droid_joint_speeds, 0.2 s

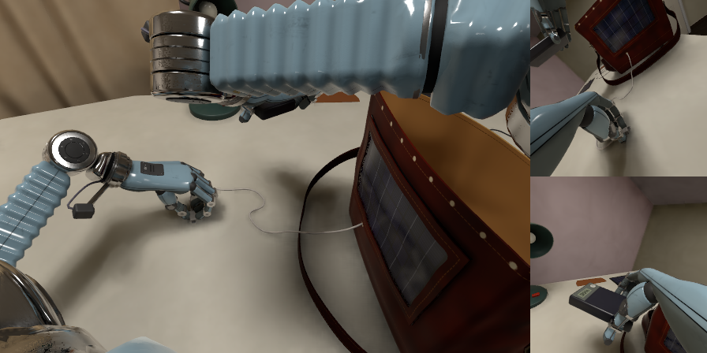R joints 118 -1 -81 81 -128 91 -46, 469 304 246, 19 38 -91, 97 -24 10, 75, tips 16 40 128, 24 132 128, 6 130 128, -11 127 123, -27 128 106. L joints -19 43 37 110 88 -78 -51, 329 404 16, -1 0 -100, -79 61 1, 8, tips 16 -78 126, 24 -103 127, 6 -103 127, -11 -98 122, -27 -101 106. Torso joints 433. Camera 102 48 495, 59 42 -69, 58 -81 0

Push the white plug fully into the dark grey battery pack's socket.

[0.00, 0.00, 0.00, 0.01, 0.00, 0.00, 0.00, 0.45, 0.000, 0.000, 0.000, 0.000, 0.000, 0.000, 0.000, 0.000, 0.000, 0.000, 0.000, 0.000, 0.000, 0.000, 0.000, 0.06, 0.15, 0.10, 0.03, 0.09, -0.07, 0.20, 1.00, 0.003, -0.008, -0.003, 0.000, 0.005, 0.000, 0.000, 0.000, 0.000, 0.000, 0.000, 0.000, 0.000, 0.000, 0.000, 0.001]
